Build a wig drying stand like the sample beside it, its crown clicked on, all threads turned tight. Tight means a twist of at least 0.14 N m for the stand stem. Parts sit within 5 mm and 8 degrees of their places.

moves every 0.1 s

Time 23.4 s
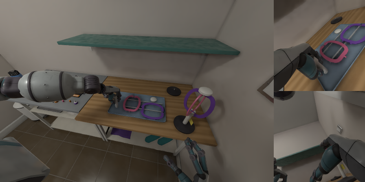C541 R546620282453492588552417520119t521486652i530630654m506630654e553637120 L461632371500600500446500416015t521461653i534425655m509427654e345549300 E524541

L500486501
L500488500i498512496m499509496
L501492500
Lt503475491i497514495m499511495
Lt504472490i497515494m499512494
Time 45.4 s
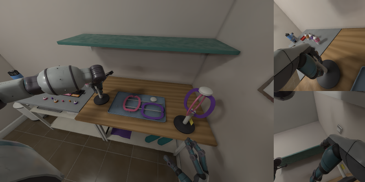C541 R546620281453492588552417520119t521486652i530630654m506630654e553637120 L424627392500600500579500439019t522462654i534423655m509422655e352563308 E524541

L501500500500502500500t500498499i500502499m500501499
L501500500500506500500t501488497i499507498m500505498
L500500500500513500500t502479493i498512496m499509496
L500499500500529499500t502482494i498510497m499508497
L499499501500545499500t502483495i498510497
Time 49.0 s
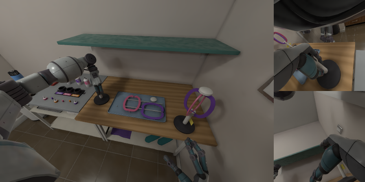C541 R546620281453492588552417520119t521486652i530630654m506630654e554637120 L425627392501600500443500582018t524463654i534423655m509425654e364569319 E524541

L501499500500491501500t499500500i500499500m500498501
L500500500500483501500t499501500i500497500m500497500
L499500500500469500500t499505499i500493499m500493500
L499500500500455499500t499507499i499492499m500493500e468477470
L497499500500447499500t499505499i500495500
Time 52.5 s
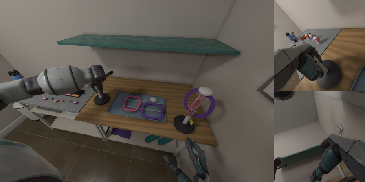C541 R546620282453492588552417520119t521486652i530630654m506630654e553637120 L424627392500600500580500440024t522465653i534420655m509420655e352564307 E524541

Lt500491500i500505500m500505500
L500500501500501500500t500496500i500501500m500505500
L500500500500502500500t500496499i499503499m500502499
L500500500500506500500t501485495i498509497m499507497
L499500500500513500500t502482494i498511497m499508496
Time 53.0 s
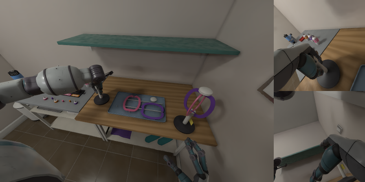C541 R546620281453492588552417520119t521486652i530630654m506630654e553637120 L424627392500600500576500435016t522460653i533423655m509425654e351563307 E524541

L499500500500529500500t502484494i499510497
L499499501500545499500t502483495i499511497m500508497
L499499500500554499500t502479494i499511497m500509497
L499498500501555498500t502476492i498513496m500510496
L499498501501549498500t502473490m500511495
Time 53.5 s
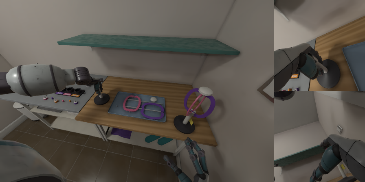C541 R546620282453492588552417520119t521486652i530630654m506630654e554637120 L424627392499600499507499400014t522460653i534424655m509426654e341545294 E524541

L499498501500541498500t502476491
L500498501500537498500t502478493i497512496m499510496
L500498501500533498500t501479493i497511496m499509496
L500498501501530499500t501480493
L500498502501528499500t501481494m500508497
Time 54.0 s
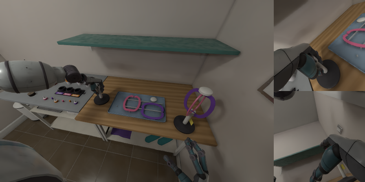C541 R546620281453492588552417520119t521486652i530630654m506630654e554637120 L424627392500600499449499414014t522460653i534424655m508426654e338536288 E524541

L500498502500527499500i498510497
L500498502500528499500m500507497
L500498502500529500500t501481494
L500498502500529500500t500482494
L501499502499530500500
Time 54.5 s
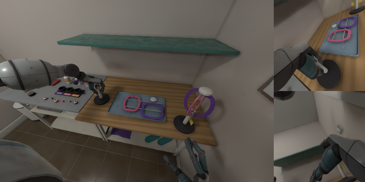C541 R546620282453492588552417520119t521486652i530630654m506630654e554637120 L424627392500600500414500449015t523460653i533424655m508426654e339540291 E524541

L501499502499536500500
L501499502499541500500
L501499502499547500500e522541531
L502499501499552500500
L502499501498555501500e537542543
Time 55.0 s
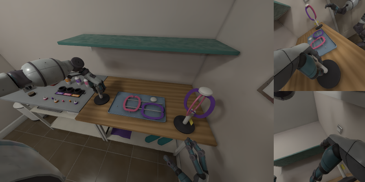C541 R546620282453492588552417520119t521486652i530630654m506630654e554637120 L424627393501600501403501525014t523460653i533424655m508426654e348557303 E524541

L502500500498556501500
L503499500499551501500
L503499500499543501500t498482494
L502499499499529502500
hold
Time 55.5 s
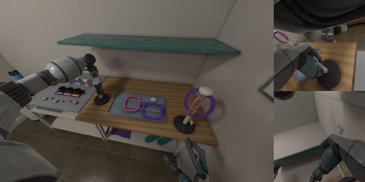C541 R546620281453492588552417520119t521486652i530630654m506630654e553637120 L424627392501600500443501582014t522460653i533424655m508426654e363570318 E524541

hold
hold
Lt499487496i499508498m500505498
Lt500496499i500502499m500501499
L502499499500499501500t500501500i500499500m500499500
L501499499500497500500
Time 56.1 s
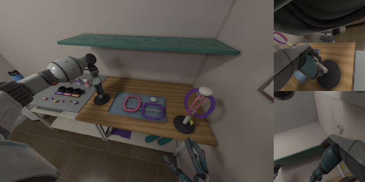C541 R546620281453492588552417520119t521486652i530630654m506630654e554637120 L424627393500600500443501582016t523461653i534423655m508426654e364570319 E524541

L501499500500491500500i499499500m500499500
L500500500500482500500t499500500i500499500m500498500e488492490
L499500500500467501500t499502500i500496500m500496500
L498500500500454500500t499506499i500492499m500492500
L498500499500446500500t500507499m500492500
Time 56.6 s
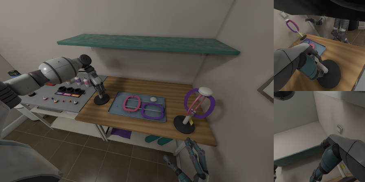C541 R546620281453492588552417521119t521486652i530630654m506630654e553637120 L425627393499600499414499551025t522465653i534419655m508421654e356565312 E524541

L497498499501445499500t500504500i500497500
L498498500501446499500m501498500
L499498500501449499500
L500499499501455499500t500499500
L499499499502463499500
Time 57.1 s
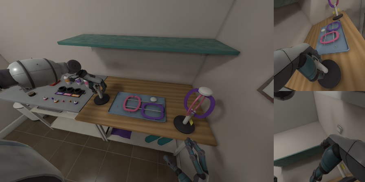C541 R546620282453492588552417520119t521486652i530630654m506630654e554637121 L424627393499600498406498465033t522469653i533415655m509416654e342546295 E524541

L499500499502467499500
L500501498501469499500
L501500498501471499500
L501500498501472500500e496491492
L501500499501472500500
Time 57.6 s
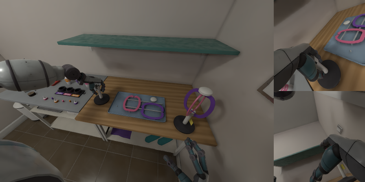C541 R546620282453492588552417520119t521486652i530630654m506630654e553637120 L424627392500600499438499422032t522469653i533415655m509416654e338537289 E524541

L500500499500471500500
L500500499500470500500
L500500500500469500500
L501500500501467501500
L500501500500460501500
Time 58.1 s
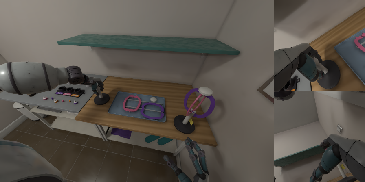C541 R546620282453492588552417520119t521486652i530630654m506630654e553637120 L424627392501600499487499401032t522469653i533415655m509416654e339538290 E524541

L501501500500452501500
L500501500500447502500
L501501500500446502500
L501502499499453502500e528547534
L501501499499462502500
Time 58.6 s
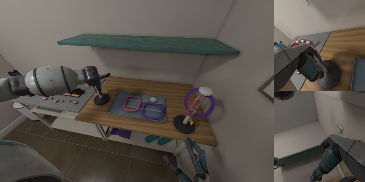C541 R546620281453492588552417521119t521486652i530630654m506630654e553637120 L424627392502600500566499425032t522469653i533415655m509416654e348559302 E524541

L501500499499477503500
hold
hold
hold
Lt500498500i500503500m500502500
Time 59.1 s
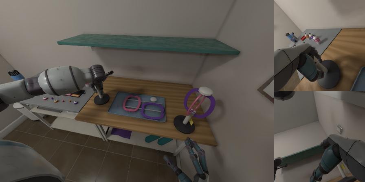C541 R546620282453492588552417520119t521486652i530630654m506630654e553637120 L424627392500600500580500440032t522469653i533415655m509416654e352565308 E524541

Lt500494500i500507500m500506500
L500500499t500491500i500510500m500509500
L500500499500501500500t500490500i500506500m500504500
Lt500497500m500505500
L500500499500502500500t500497499i499505499m500502500
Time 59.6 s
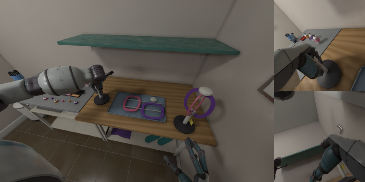C541 R546620281453492588552417520119t521486652i530630654m506630654e553637120 L424627392500600500580500439018t522461654i534422655m509423654e352564307 E524541

L500501499500506500500t501486495i498510497m499507497
L500501499500513499500t502476491i498515495m499511495
L499500499499529499500t502475491i498515495m499511495
L499499500499545499500t502475491i498516494m499512495
L499499500500554499500
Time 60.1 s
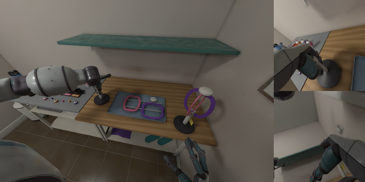C541 R546620281453492588552417520119t521486652i530630654m506630654e553637120 L424627392499600499552499414014t522459652i534424655m509426653e346555300 E524541

L499499500500555498500
L500498499500549498500i497515495m500509496
L500498500500542498500t502477492
L500498500500537498500
L501498500500534498500t502478492i497515495
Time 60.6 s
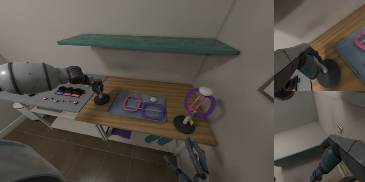C541 R546620281453492588552417521119t521486652i530630654m506630654e554637120 L424627392499600498474498404014t522459652i534424655m509426653e339537289 E524541

L501498500500531498500t502479493
L501498500500529499500i497514496m500508497
L501498500500528499500
L501498501500528499500
L500499501500529500500t502480493
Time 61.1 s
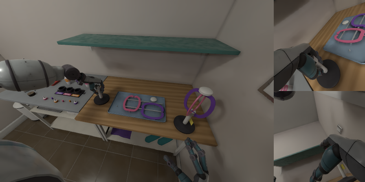C541 R546620281453492588552417521119t521486652i530630654m506630654e554637120 L424627392500600499429499429014t522460653i534424655m509426654e339537289 E524541

L501499501500529500500t502481494i498513496m500507497
L501499500499531500500t502482494
L501499500499537500500
L501499500499542500500i497512496
L502499500499547500500t502483495i497511496m500506498e522540531
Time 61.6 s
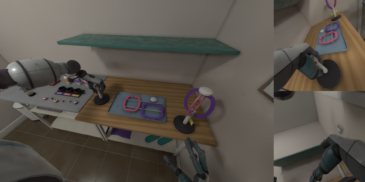C541 R546620281453492588552417521119t521486652i530630654m506630654e554637120 L424627392500600500402500482014t522460653i534425655m509426654e343549296 E524541

L502500499499552500500
L502500499499556501500
L502500499499556501500
L502500499499550502500e538526537
L502500498499541502500
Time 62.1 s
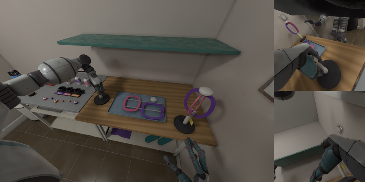C541 R546620281453492588552417521119t521486652i530630654m506630654e553637120 L424627392501600500426501567015t522461653i534425655m509427654e359568314 E524541

L501500498499527502500
Lt501483495i498510497m500504498
Lm500503498
hold
hold
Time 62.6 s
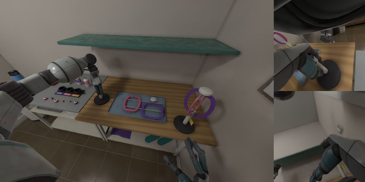C541 R546620281453492588552417520119t521486652i530630654m506630654e554637120 L425627392501600499444501583015t522461653i534425655m509427654e364570319 E524541

Lt501489497i499506498m500502499
Lt500497500i500502500m500501500
L501500498500499501500t500501500i500499500m500499500
L501500499500497501500
L500500499500490501500t500500499i500498500m500499500
L499501500500481501500m500498500
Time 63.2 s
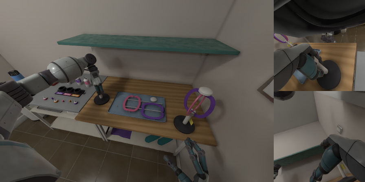C541 R546620282453492588552417520119t521486652i530630654m506630654e553637120 L425627392500600499439500579020t522465654i534424655m509426654e363570318 E524541

L498501500500467500500t500502499i500496500m500496500
L498500500501454500500t501505500i500492500m500491501
L497499500501446500500t501506500
L497498500501444500500t500503500
L497499500501446499500t500499500i500499499m500498500
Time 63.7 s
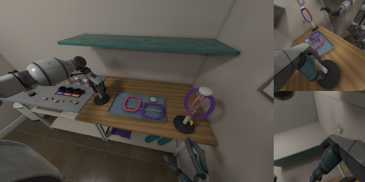C541 R546620282453492588552417520119t521486652i530630654m506630654e554637121 L424627392498600499401499516033t522470653i534416655m509417655e349559304 E524541

L498499500502449499500
L499499500502455499500m500499500
L500499499502462499500
L500500499502467499500
L499500499501469499500
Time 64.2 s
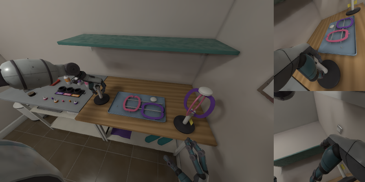C541 R546620282453492588552417520119t521486652i530630654m506630654e553637120 L424627392499600499417498444032t522468653i534416654m509416655e340541291 E524541

L500500499501471500500
L500500499501472500500e496491492
L501500499501472500500
L500499499501471500500
L500501498501470500500
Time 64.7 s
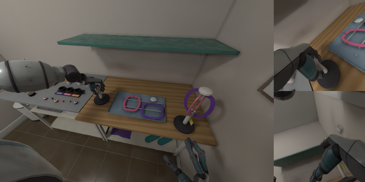C541 R546620282453492588552417520119t521486652i530630654m506630654e553637120 L424627392500600498455499411032t522468653i534416654m509416655e338536288 E524541

L500501499501469501500
L501500500500467501500
L501500500500460501500
L500501500500452501500
L500501500501447502500
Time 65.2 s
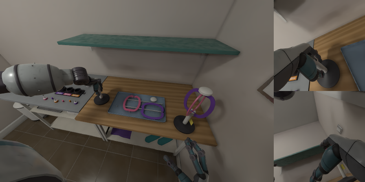C541 R546620282453492588552417520119t521486652i530630654m506630654e553637121 L424627392501600499519499402032t522468653i534416654m509416655e341544293 E524541

L501501500500447502500
L502501499500453502500e529550534
L501501499499462502500
L500500499499477503500
hold
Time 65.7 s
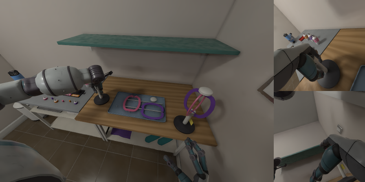C541 R546620281453492588552417521119t521486652i530630654m506630654e553637120 L424627391501600500579499439032t522468653i534416654m509416655e351564306 E524541

hold
hold
L500501500t499498500i500502500m500503500
Lt499494500i500505500m500507500
Lt500491500i500509500m500510500
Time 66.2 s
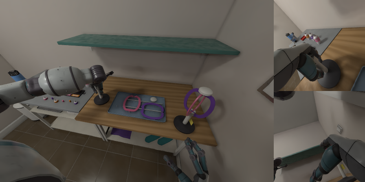C541 R546620282453492588552417520119t521486652i530630654m506630654e553637120 L424627391499600499580500440027t521466653i534418654m509419655e352566307 E524541

L500500500500501500500t500491500i500510500m500506500
Lt500497500i500504500m500505500
L500500500500502500500t500496499i499502499m500502499
L500500500500506500500t502485495i498507497m499507496
L500500500500513499500t503476491i498512496m499510495
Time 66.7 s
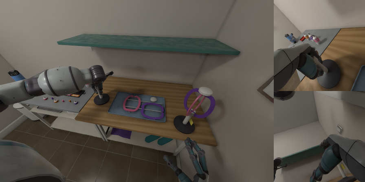C541 R546620282453492588552417520119t521486652i530630654m506630654e553637120 L424627391499600499578500437016t521461653i534422655m509426654e352565306 E524541

L499500501500529499500t502482494i499509497m500507497
L499499501500545499500i498510497
L499499501500554499500t502479493i498511497m500508497
L499498501500555499500t503476491i498512496m499509496
L500498501500549498500t503475491i498513496
